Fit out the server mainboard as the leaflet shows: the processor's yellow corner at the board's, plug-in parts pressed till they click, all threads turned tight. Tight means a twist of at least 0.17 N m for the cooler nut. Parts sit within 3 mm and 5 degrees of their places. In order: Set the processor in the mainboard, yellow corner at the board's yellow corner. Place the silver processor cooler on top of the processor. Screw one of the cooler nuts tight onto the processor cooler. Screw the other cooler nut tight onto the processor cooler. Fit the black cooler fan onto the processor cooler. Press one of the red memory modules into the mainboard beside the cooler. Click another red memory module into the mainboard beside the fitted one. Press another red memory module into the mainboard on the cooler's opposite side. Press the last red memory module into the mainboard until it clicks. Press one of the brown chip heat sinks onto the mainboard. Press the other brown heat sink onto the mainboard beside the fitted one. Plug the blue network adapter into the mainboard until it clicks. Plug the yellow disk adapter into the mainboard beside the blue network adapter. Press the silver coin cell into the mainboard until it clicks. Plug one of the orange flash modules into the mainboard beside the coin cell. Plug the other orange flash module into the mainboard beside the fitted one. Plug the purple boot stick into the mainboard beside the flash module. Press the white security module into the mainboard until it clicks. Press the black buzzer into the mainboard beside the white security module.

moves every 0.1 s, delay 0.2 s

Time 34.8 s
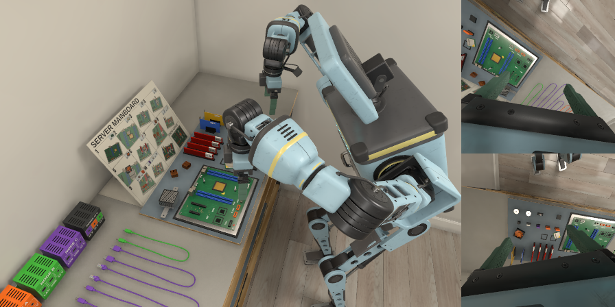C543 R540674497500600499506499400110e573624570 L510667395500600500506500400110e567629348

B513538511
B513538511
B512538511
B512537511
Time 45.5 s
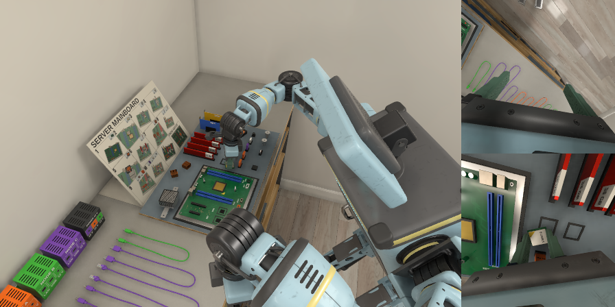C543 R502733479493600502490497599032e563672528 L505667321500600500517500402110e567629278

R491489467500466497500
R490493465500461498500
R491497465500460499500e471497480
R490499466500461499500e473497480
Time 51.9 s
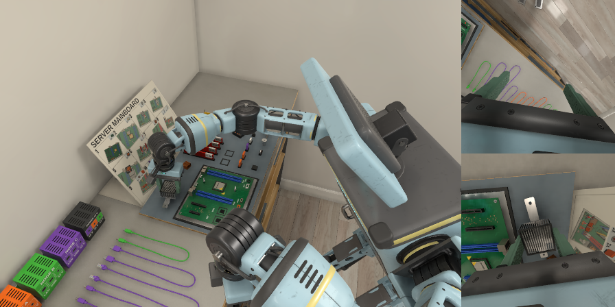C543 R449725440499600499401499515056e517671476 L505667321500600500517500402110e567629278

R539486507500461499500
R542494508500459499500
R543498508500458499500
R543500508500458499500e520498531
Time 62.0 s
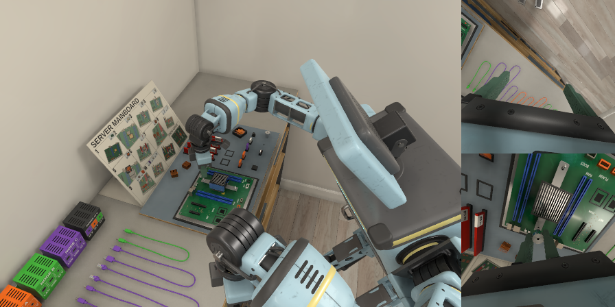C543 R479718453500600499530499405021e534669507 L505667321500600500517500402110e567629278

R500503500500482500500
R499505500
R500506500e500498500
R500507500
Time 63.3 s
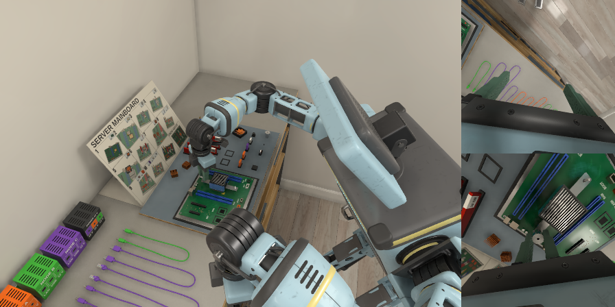C543 R479723453500600499546499411021e534671507 L505667321500600500517500402110e567629278

R500499500500556500500
R500499500500556500500
R500499500500556500500
R500499500500556500500e500498500
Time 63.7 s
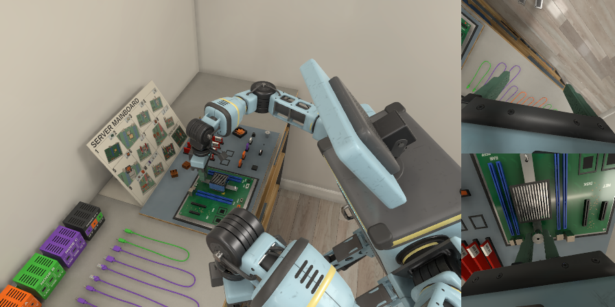C543 R479723453500600498464499407021e534671507 L505667321500600500517500402110e567629278

R500499500500556500500
R500499500500556499500
R500499500500556499500
R500499500500556500500e500497500
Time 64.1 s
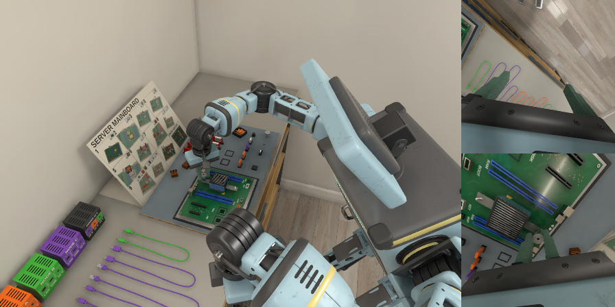C543 R479723453499600499406499466021e534671507 L505667321500600500517500402110e567629278

R500499500500556500500
R500499500500556499500
R500499500500555499500
R500499500500556500500
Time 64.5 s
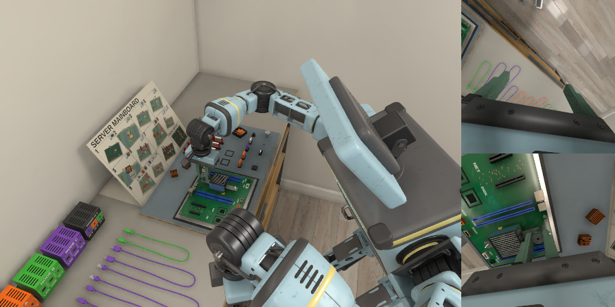C543 R479723453500600499413500549021e534671507 L505667321500600500517500402110e567629278

R500499500500556500500e500497500
R500499500500556500500
R500499500500557500500
R500499500500556500500
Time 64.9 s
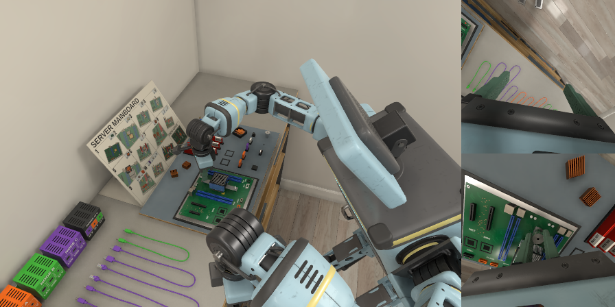C543 R479723453500600499479501598021e534671507 L505667321500600500517500402110e567629278

R500499500500556500500e500498500
R500499500500556500500
R500499500499555500500
R500499500499556500500
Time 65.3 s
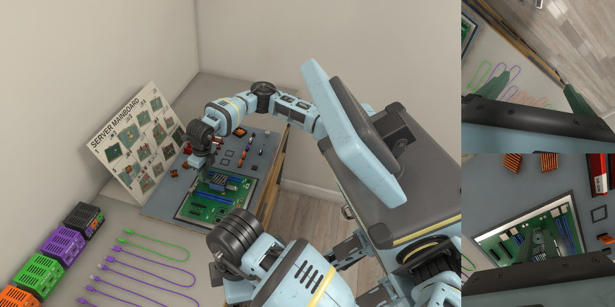C543 R479723453500600499561501579021e534671507 L505667321500600500517500402110e567629278

R500499500500555500500e500498500
R500499500500537500500
hold
hold
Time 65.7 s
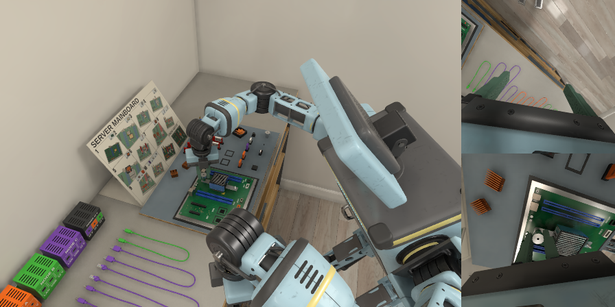C543 R479723453500600499600500507021e534671507 L505667321500600500517500402110e567629278

R500499500500500500500
hold
R500499500500499500510
R500500500500481500507
R500501500500458500500
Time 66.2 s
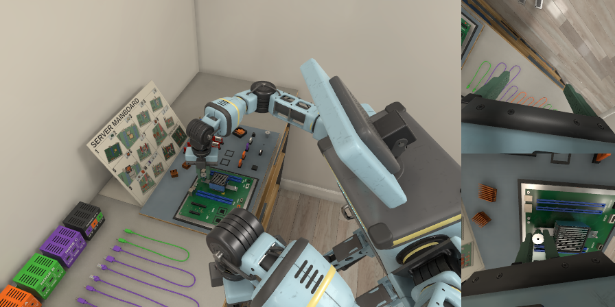C543 R479723453500600499600500495021e534670507 L505667321500600500517500402110e567629278

R500501500500447500500
R500500500500444500500e500498500
R500500500500444500500
R500500500500444500500
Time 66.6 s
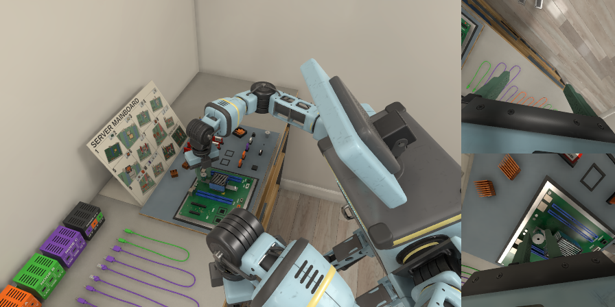C543 R479723453500600499584501555028e534671507 L505667321500600500517500402110e567629278

R501501500500444500500
R500500500500444500500
R500500500500444500500e500498500
R500500500500444500500
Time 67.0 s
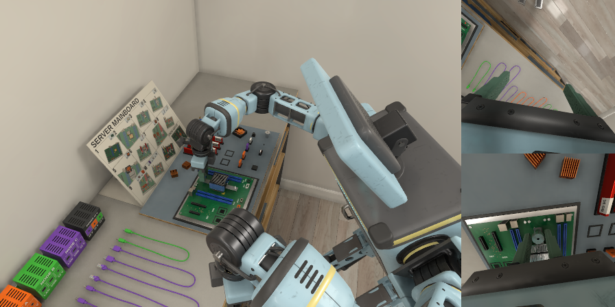C543 R479723453500600499514501599028e534671507 L505667321500600500517500402110e567629278

R500499500500444500500
R500500500499444500500
R500500500499445500500
R500500500500444501500e500497500
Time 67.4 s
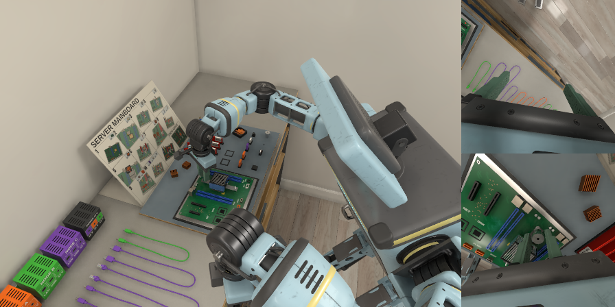C543 R479723453500600499434501575028e534671507 L505667321500600500517500402110e567629278

R500500500500444501500
R500500500500444500500
R500501500500444500500
R500500500500444500500
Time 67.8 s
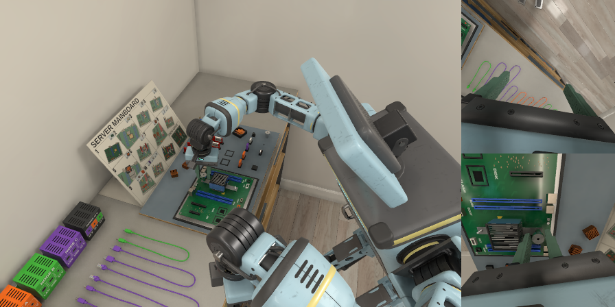C543 R479723453500600499400500500028e534671507 L505667321500600500517500402110e567629278

R500500501500445500500e500498500
R500500500500444500500
R500500500500444500500
R500500500500444500500
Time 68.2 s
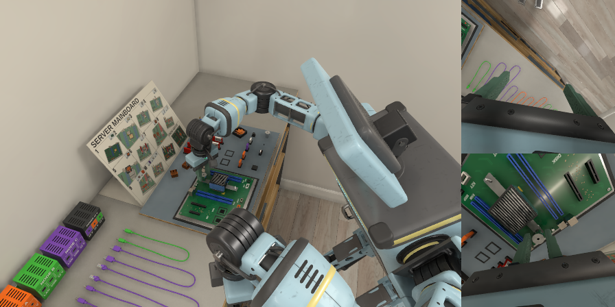C543 R479723453500600499427499432028e534671507 L505667321500600500517500402110e567629278

R500500500500444500500
R500500500500444500500e500498500
R500500500500444500483
R500500500500473500500
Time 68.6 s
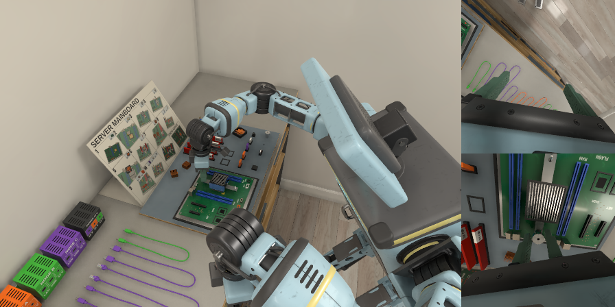C543 R479723453500600499514499401028e534671507 L505667321500600500517500402110e567629278

R500500500500519500500
R500500500500548500500
R500500500500556500500e500498500
R500500500500556500500
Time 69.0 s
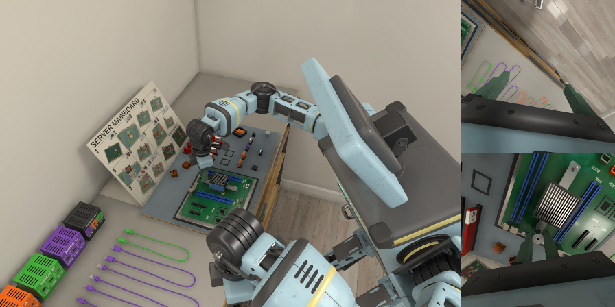C543 R479723453500600499535499406021e534671507 L505667321500600500517500402110e567629278

R500500500500556500500
R500500500500556500500
R500500500500556500500e500498500
R500500500500556499500
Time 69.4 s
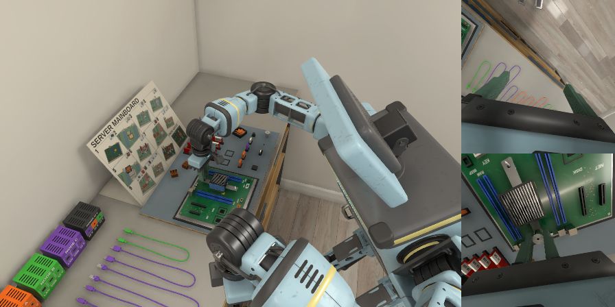C543 R479723453500600499452499412021e534671507 L505667321500600500517500402110e567629278

R500500500500556499500
R500500500500556500500
R500500500500556500500e500498500
R500500500500556499500
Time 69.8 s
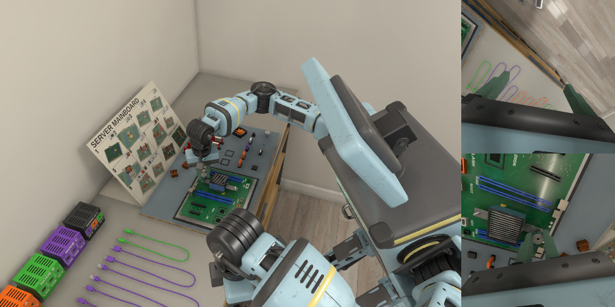C543 R479723453500600499401499489021e534671507 L505667321500600500517500402110e567629278

R500500500500556499500
R500500500500556499500
R500500500500556499500e500498500
R500500500500556500500
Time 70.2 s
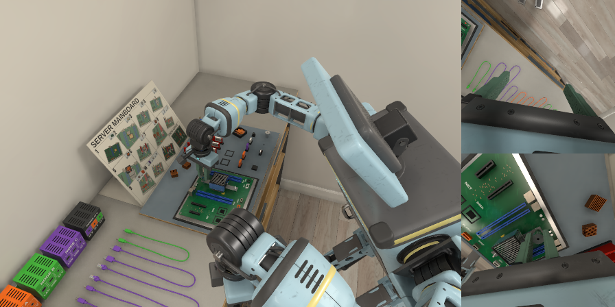C543 R479723453500600499427501568021e534671507 L505667321500600500517500402110e567629278

R500500500500556500500
R500500500500556500500
R500500500500556500500e499498499
R500500500500556500500
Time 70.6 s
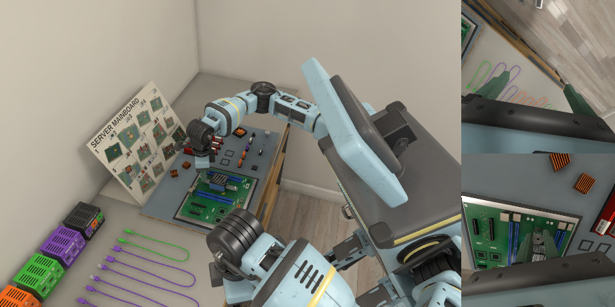C543 R479723453500600499503501600021e534671507 L505667321500600500517500402110e567629278

R500500500500556500500
R500500500500556500500
R500500500500556500500e501498501
R500500500500556500500
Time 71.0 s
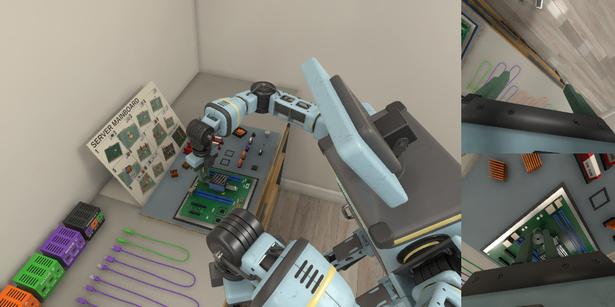C543 R479723453500600499578501563021e534671507 L505667321500600500517500402110e567629278

R500500500500545500500
R500500500500522500500
R500500500500506500500
hold
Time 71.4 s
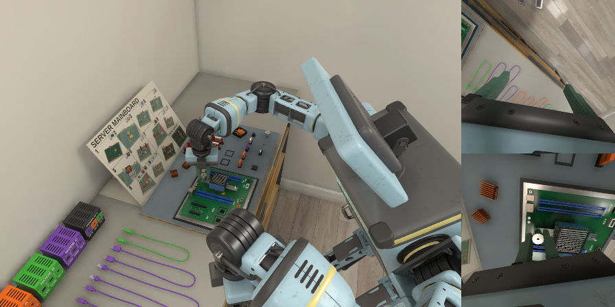C543 R479723453500600499600500497021e534671507 L505667321500600500517500402110e567629278

hold
R500500500500476500510
R500500500500452500507
R500500500500445500500e500498500
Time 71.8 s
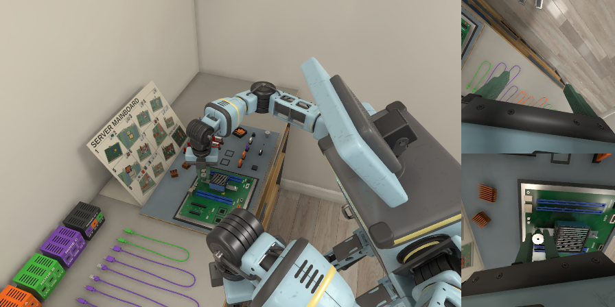C543 R479723453500600499600500500022e534671507 L505667321500600500517500402110e567629278

R500500500500445500500
R500500500500444500500
R500500500500443500500
R500500500500444500500
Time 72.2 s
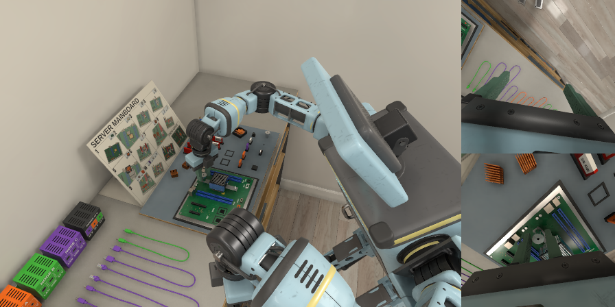C543 R479723453500600499575501566028e534671507 L505667321500600500517500402110e567629278

R500500500500445500500e500498501
R500500500499445500500
R500499500500445500500
R500499500500444501500
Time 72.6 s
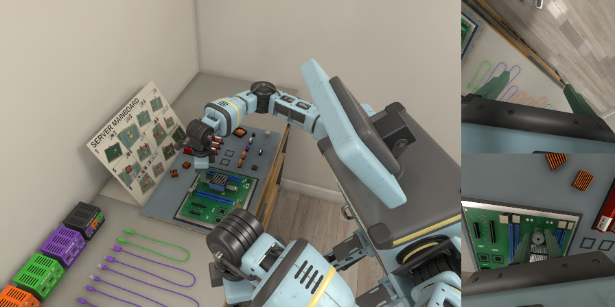C543 R479723453500600499488501599028e534671507 L505667321501600500518500402110e567629278

R500501500500443500500e500498500
R500500500500444500500
R500500500500444500500
R500500501500445500500
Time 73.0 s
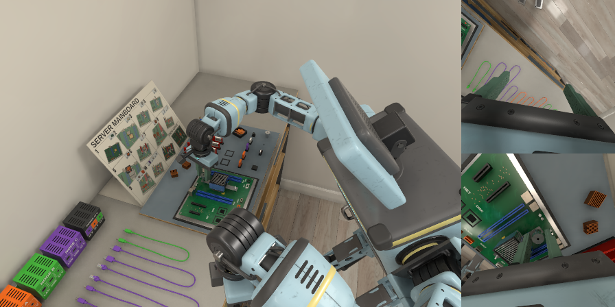C543 R479723453500600499417500556028e534671507 L505666321500600500517500402110e567630278

R500500500500444500500
R500500500500444500500e500498500
R500500500500445500500
R500500500500444500500
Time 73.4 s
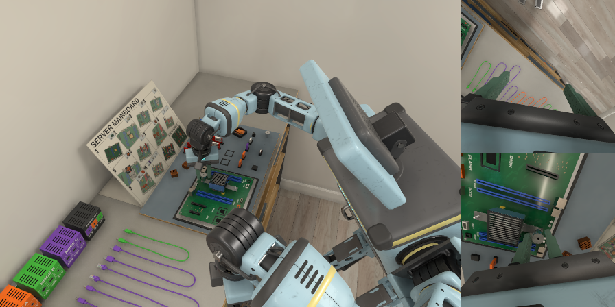C543 R479723453500600499403500474028e534671507 L505667321500600500517500402110e567630278

R500501500500444500500
R500500500500444500500e500498500
R500500500500444500500
R500500500500444500500
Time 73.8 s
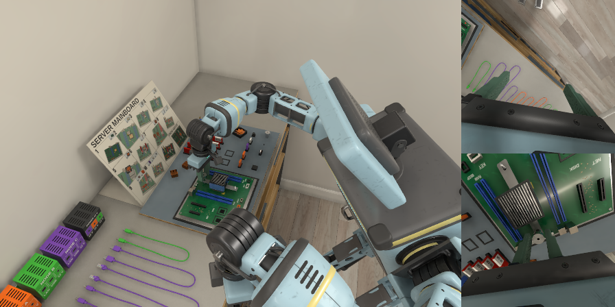C543 R479723453500600499456499410028e534671507 L505667321500600500517500402110e567630278

R500500500500444500500
R500500500500447500483
R500500500500482500500e500499500
R500500500500527500500
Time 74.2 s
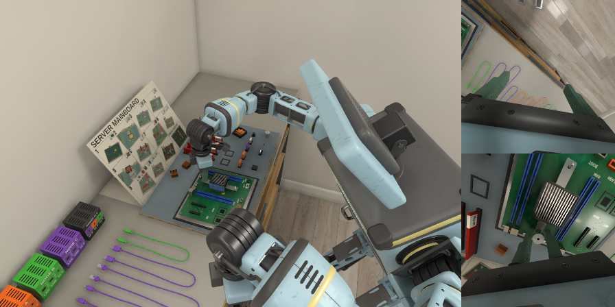C543 R479723453500600499539499408028e534671507 L505667321500600500517500402110e567630278

R500500500500551500500
R500500500500556500500e500498500
R500500500500556500500
R500500500500556500500
